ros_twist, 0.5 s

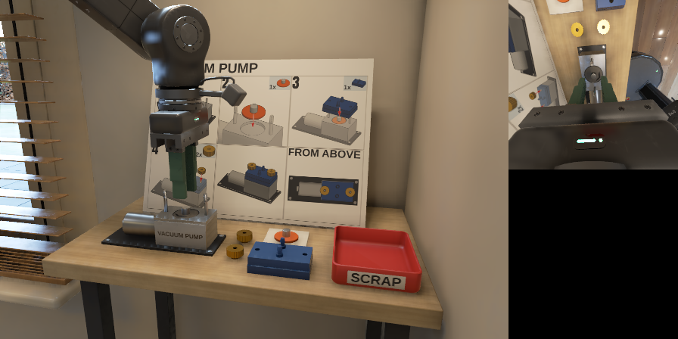R 555 -72 96, 0 0 -100, -80 -60 0, 28. Camera 276 -573 273, 62 74 -26, 76 -64 0

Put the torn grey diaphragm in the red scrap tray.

twist: {linear: {x: -0.001, y: 0.000, z: -0.054}, angular: {x: 0.00, y: 0.00, z: 0.00}}
gripper: {position: 0.028}
